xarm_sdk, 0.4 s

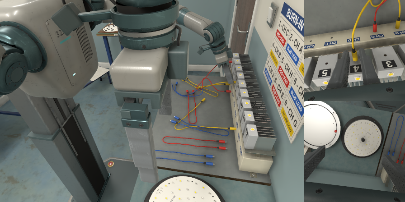R 463 -330 474, 0 0 -100, 0 100 0, 128. L 677 339 165, 40 0 -92, 2 100 1, 22. Base. Camera 522 -537 720, -22 75 -62, 97 21 -9
right.set_servo_cartesian([463.4, -330.4, 473.5, 179.9, -0.2, -180.0])
right.set_gripper_position(850)
left.set_servo_cartesian([677.2, 339.1, 164.8, 179.7, 23.5, 178.9])
left.set_gripper_position(147)
base.move(0.0, 0.0, 0.0)

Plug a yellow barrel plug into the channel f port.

right.set_servo_cartesian([462.7, -330.3, 473.8, 179.9, -0.1, -180.0])
left.set_servo_cartesian([620.5, 376.5, 172.5, 180.1, 24.5, 201.2])
left.set_gripper_position(167)
base.move(0.3, 0.1, 0.0)
